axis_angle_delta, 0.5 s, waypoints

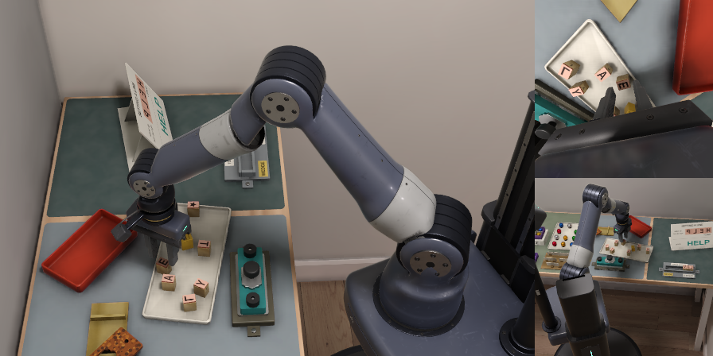R 440 -307 54, 0 1 -100, 64 -77 -1, 34. Base. Camera 670 630 1252, -30 -63 -72, -91 42 2

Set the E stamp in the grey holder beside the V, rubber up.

position: 0.0 0.1 -1.9; rotation: 0.77 -0.19 0.61 0.3
base: 0.0 0.0 0.0
